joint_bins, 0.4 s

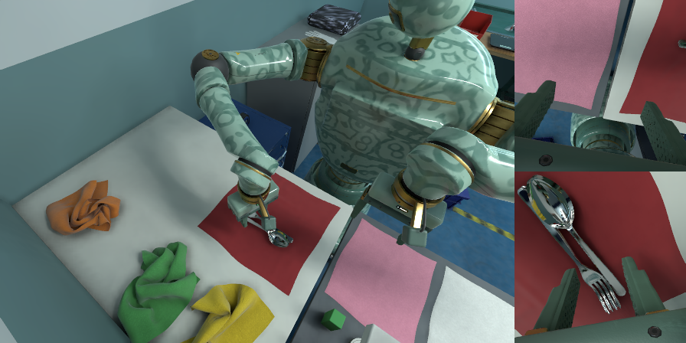R joints 114 33 -102 98 126 -98 25, 544 -142 852, -1 0 -100, 93 -36 -1, 45. L joints 131 33 -99 114 145 -104 110, 451 109 963, -1 0 -100, -2 -100 0, 88. Torso joints 189. Base. Camera 773 7 1405, -51 -32 -79, -57 82 4

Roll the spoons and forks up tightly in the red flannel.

135 133 121 118 133 131 164 111 118 111 126 104 119 130 120 174 128 128 128 128
